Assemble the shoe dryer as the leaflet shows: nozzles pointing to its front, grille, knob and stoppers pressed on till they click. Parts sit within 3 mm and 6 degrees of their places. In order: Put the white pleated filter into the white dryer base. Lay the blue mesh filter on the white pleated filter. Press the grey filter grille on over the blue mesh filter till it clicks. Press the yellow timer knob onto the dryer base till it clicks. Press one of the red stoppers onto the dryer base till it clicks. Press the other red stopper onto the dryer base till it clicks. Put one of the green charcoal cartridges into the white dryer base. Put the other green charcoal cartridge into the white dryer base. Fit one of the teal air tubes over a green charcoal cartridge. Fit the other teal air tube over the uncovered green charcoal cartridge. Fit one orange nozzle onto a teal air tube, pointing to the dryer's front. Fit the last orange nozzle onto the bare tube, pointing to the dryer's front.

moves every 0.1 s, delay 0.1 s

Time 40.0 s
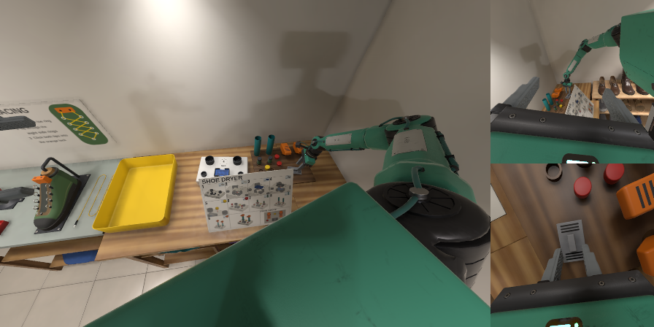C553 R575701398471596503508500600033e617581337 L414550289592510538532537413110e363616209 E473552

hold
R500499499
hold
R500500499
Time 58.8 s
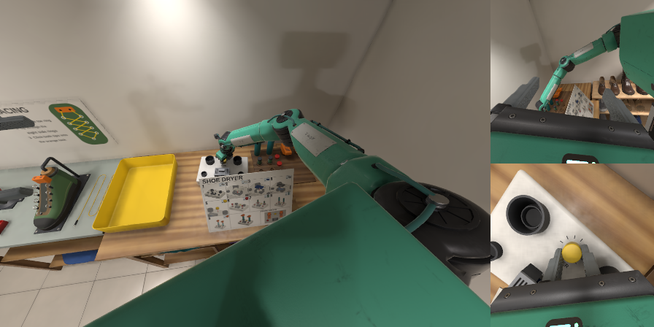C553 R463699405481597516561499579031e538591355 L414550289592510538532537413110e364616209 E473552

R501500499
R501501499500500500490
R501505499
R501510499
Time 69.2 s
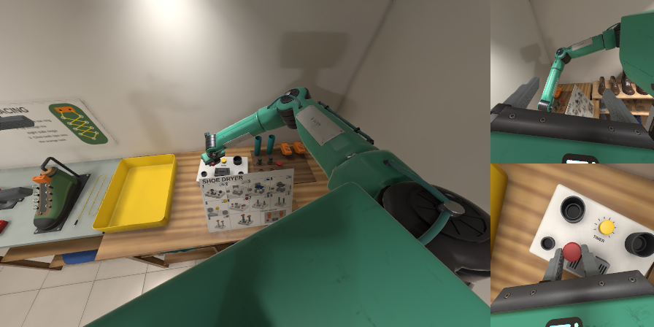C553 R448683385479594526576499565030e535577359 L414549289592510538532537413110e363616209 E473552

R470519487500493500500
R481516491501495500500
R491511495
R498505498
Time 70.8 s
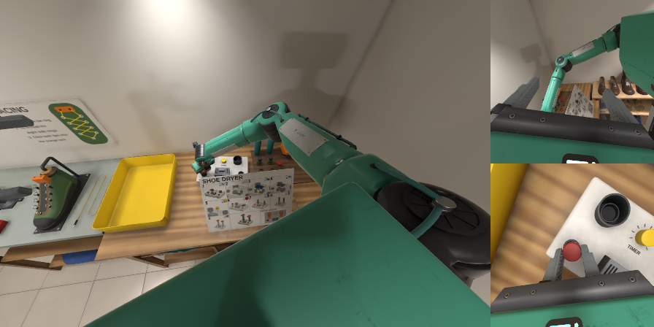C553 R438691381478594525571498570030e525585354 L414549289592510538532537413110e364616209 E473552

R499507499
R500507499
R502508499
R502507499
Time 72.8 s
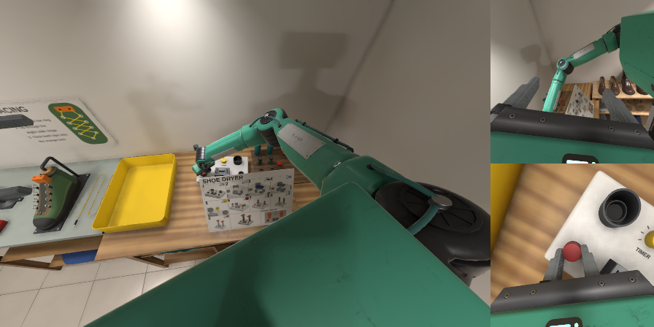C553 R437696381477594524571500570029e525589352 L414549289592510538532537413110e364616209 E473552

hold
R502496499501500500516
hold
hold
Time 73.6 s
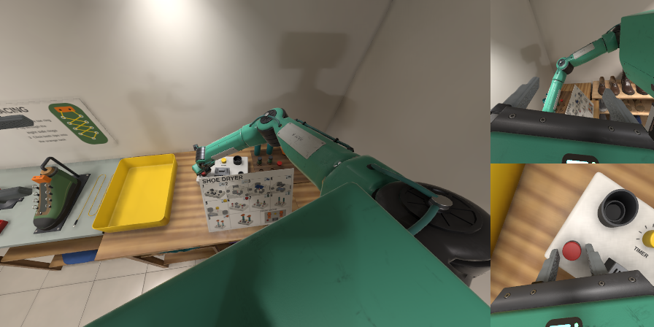C553 R437695381477594524571499570045e524588353 L414549289592510538532537413110e364616209 E473552

hold
R503490497e500492502
R507481496500501500506
R518472498499502500500
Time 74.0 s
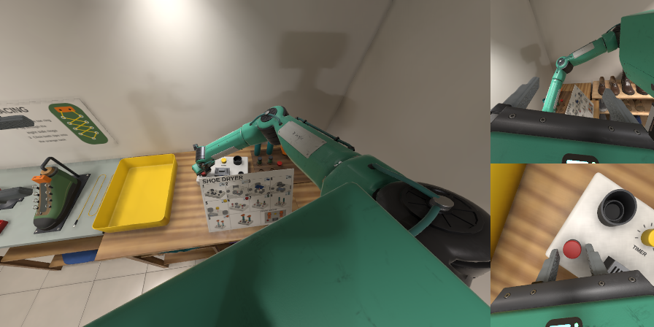C553 R438693381477594525571499570047e525587353 L414550289592510538532537413110e364616209 E473552

R530469500499504500500
R541471504499506499500
R547479506499507499500
R551485508499508499500e540483507
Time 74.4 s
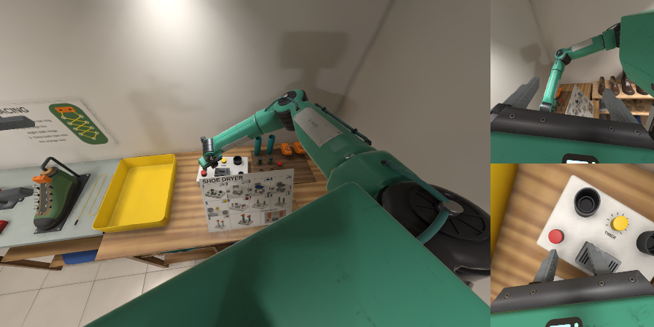C553 R452681382479595525576499565051e537576359 L414550289592510538532537413110e364616209 E473552

R552490509498508499500e538485505
R552494510498507499500e539490502
R553498510499507499500e540495499
R553500511499508500500e536494498
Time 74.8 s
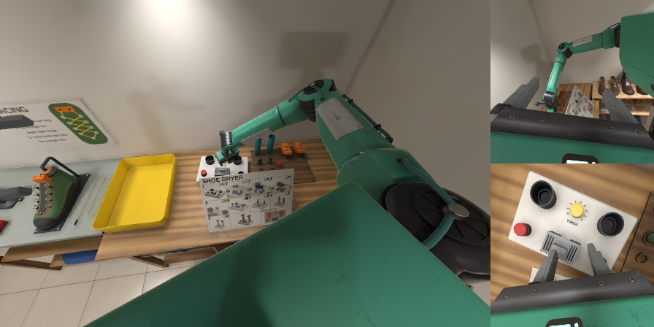C553 R477678387484595526584500555051e560569362 L414550289592510538532537413110e364616209 E473552

R552503510499508500500e536497496
R552504511499507499500
R552506511499507499500e538508491
R552508512499508499500e537510489
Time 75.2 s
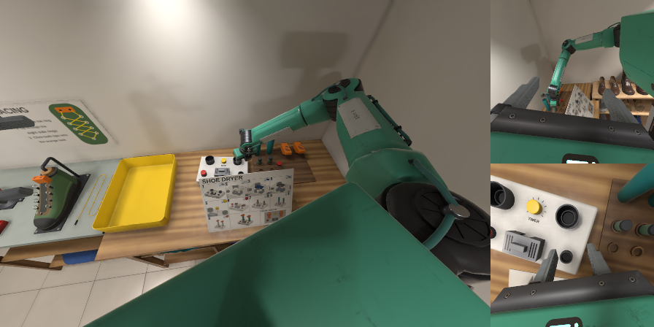C553 R499679393487596526589500545051e577569359 L414549289592510538532537413110e363616209 E473552

R552510511499508499500e530508490
R551511511499507499500e525504491
R550513511499507500500e521503492
R549514512499508500500
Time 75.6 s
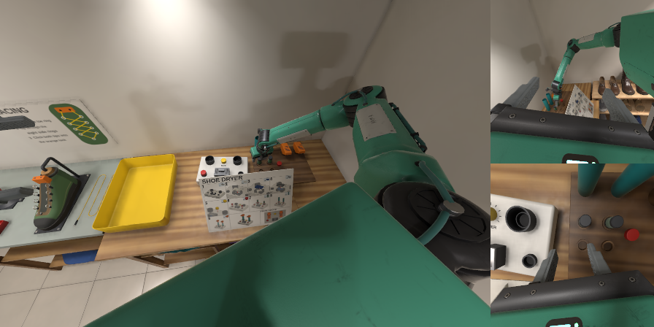C553 R518684398490596525594500535051e587571356 L414550289592510538532537413110e363616209 E473552

R548516512499508500500
R547518511499507500500
R546521511499507499500
R539522510499506499500
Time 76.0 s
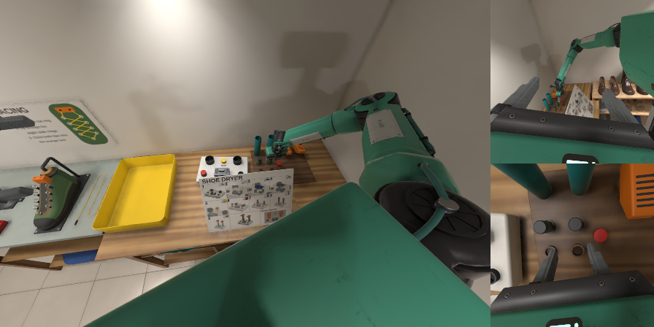C553 R541693405494597524597500523051e597575351 L414549289592510538532537413110e363616209 E473552

R531521509500505500500e499511498
R520516506e496509500
R511511502e495507501
R504504501
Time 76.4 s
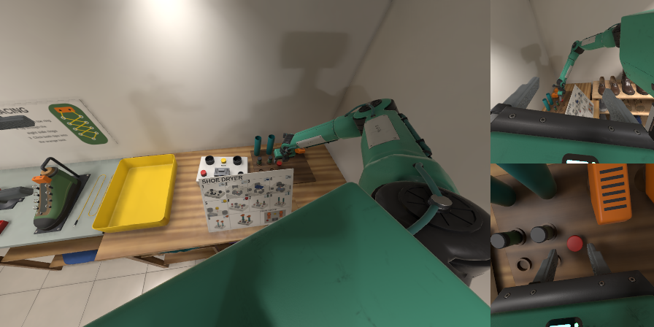C553 R550701408495597524598501519051e597578350 L414549289592510538532537413110e363616209 E473552

hold
hold
hold
hold
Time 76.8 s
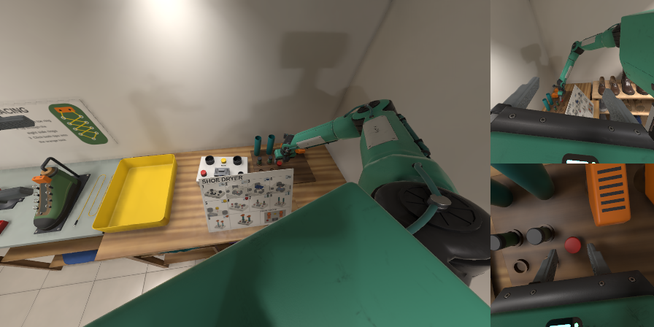C553 R551702408495597524598501519051e597578350 L414549289592510538532537413110e363616209 E473552

hold
R499499498
R498499498
R499499498
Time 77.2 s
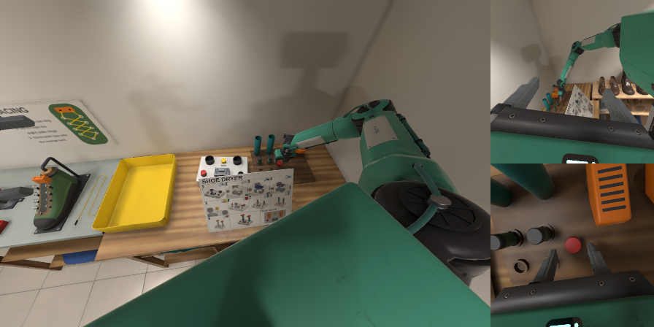C553 R550702408495597524598501519051e597578350 L414549289592510538532537413110e363616209 E473552

hold
hold
R501507501500500499500
R502515504
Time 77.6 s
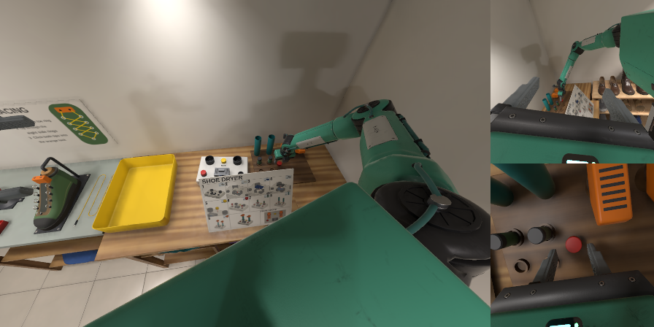C553 R550703409496597524598500519051e596579351 L414549289592510538532537413110e363616209 E473552

R501516504
R500512502
R500506500
R500501499
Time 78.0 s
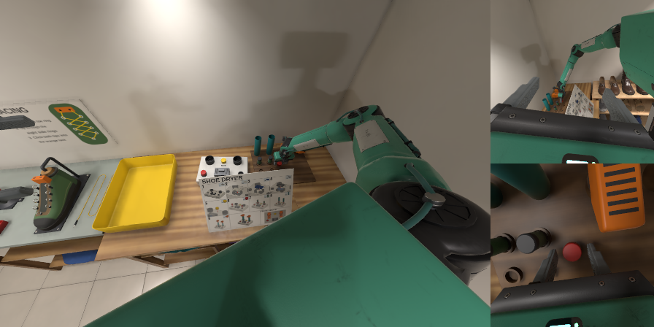C553 R551709410496597524598500519051e592584351 L414549289592510538532537413110e363616209 E473552

hold
R500499499500499500476
hold
hold
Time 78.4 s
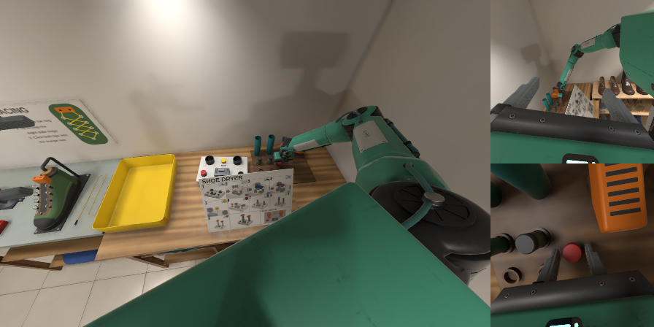C553 R551709410496597523598500520030e592584351 L414549289592510538532537413110e363616209 E473552

hold
R500498498
R500496498
R500492499
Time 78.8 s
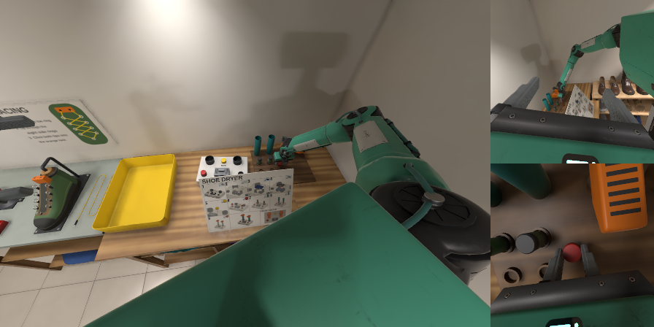C553 R550708410495597523598500520030e592584351 L414549289592510538532537413110e363616209 E473552

R500486499
R500482499
R500483499
R500488499
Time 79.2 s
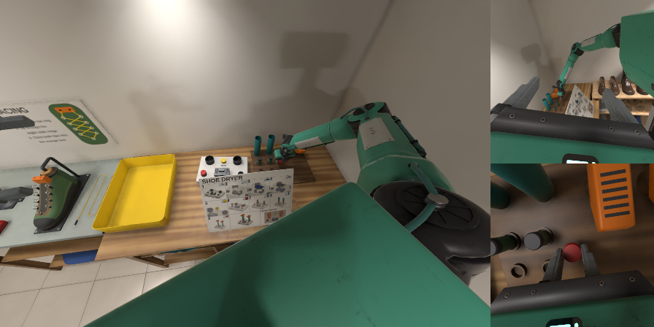C553 R551703410496597524598500520030e595581351 L414549289592510538532537413110e363616209 E473552

R499493499
R500497499
hold
hold
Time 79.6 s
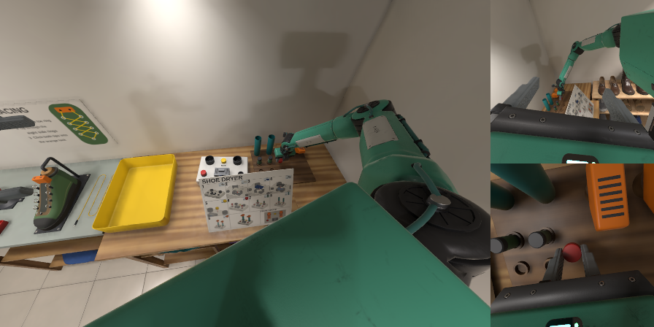C553 R550701410496597523598500520030e596579350 L414549289592510538532537413110e363616209 E473552

R496492497500499500500
R489484494500497500500
R477477490500492500500e498486504
R466474485500488500500
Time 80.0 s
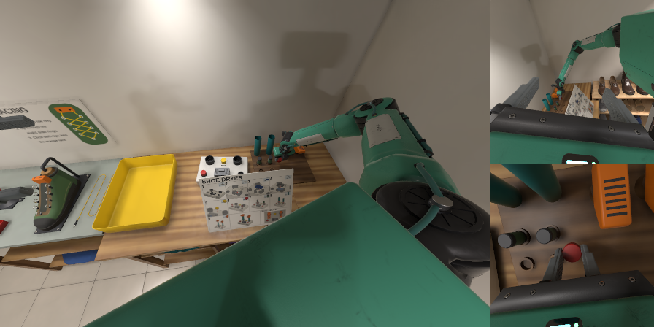C553 R547697408495597523597500523030e597577350 L414549289592510538532537413110e363616209 E473552

R458476482500486500500
R455482480500486500500
R453487480500486500500
R453490480500485500500e477497511
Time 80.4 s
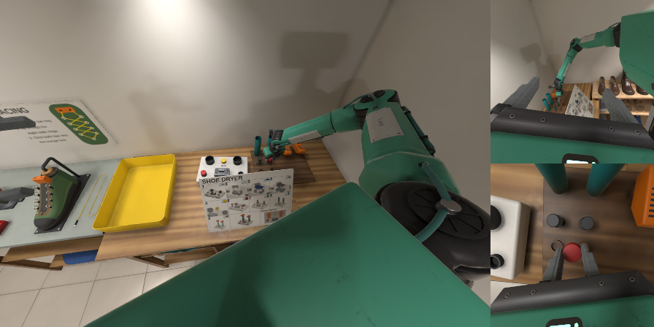C553 R527687400490597522589499545030e594572353 L414550289592510538532537413110e363616209 E473552

R453493479500485500500e473497512
R452496479500485500500
R453499479500486500500
R455503479500486500500
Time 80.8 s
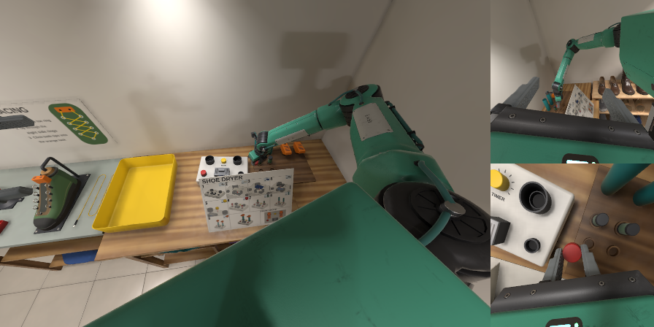C553 R506685390485597519577499564030e582571357 L414549289592510538532537413110e363616209 E473552

R460506481500489500500
R467509485500492500500e469507506
R478509490e476506504
R489507494e487507501
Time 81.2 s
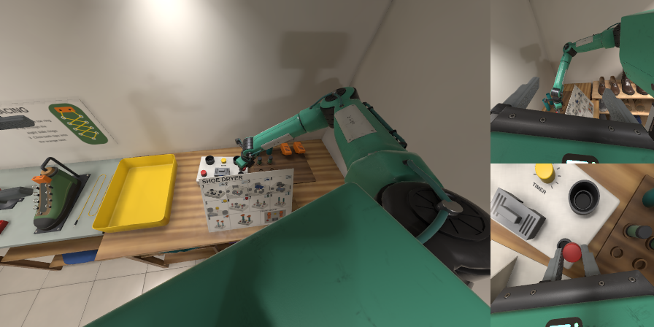C553 R492689384484597517568498573030e571575360 L414550289592510538532537413110e363616209 E473552

R497504497
R500500499500499501500
hold
R501499499500500500500
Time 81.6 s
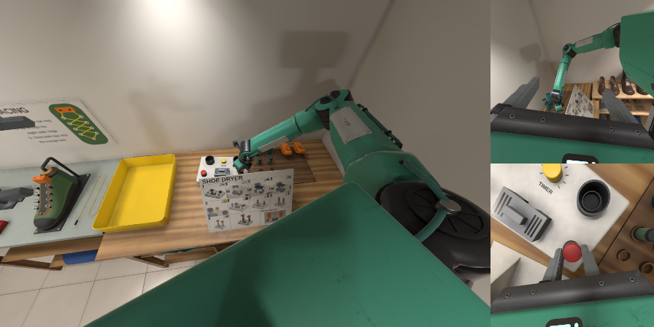C553 R491691383483597517568499574030e570576360 L414550289592510538532537413110e363616209 E473552

R500500499
R499503497
R500506495499500500500
R500508496
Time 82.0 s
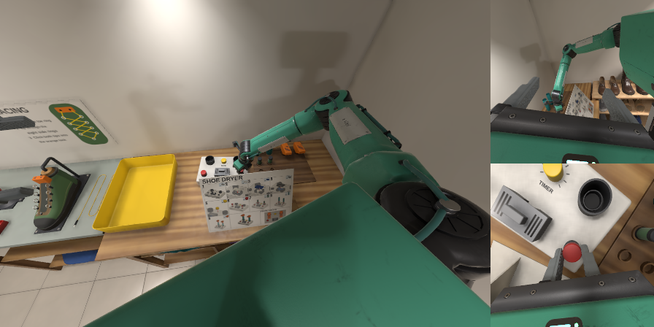C553 R491692382483597516568499574030e569577359 L414550289592510538532537413110e363616209 E473552

R501510498
R501510499
R501508499
hold
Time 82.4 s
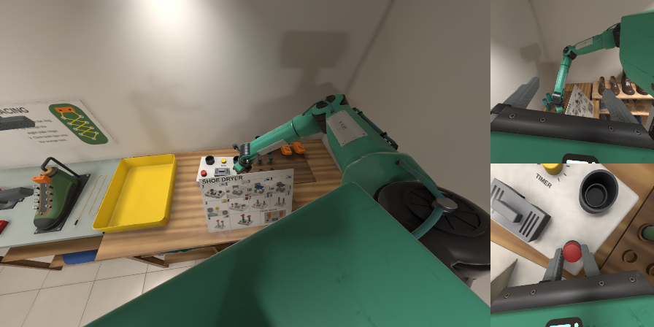C553 R491697382483597516568500574030e568580359 L414550289592510538532537413110e363616209 E473552

hold
hold
hold
hold
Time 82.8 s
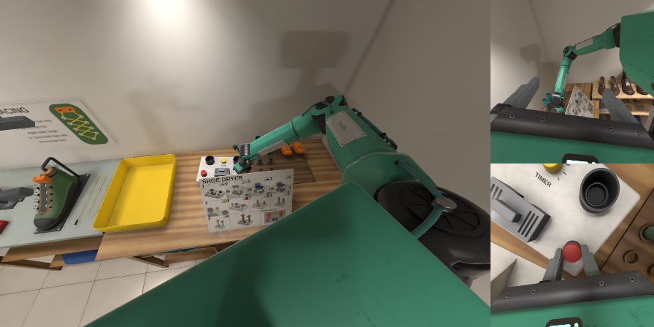C553 R491697382483597516568500574030e568580359 L414550289592510538532537413110e363616209 E473552

R500506499500500500490
R500511500
R500515500
R500519501
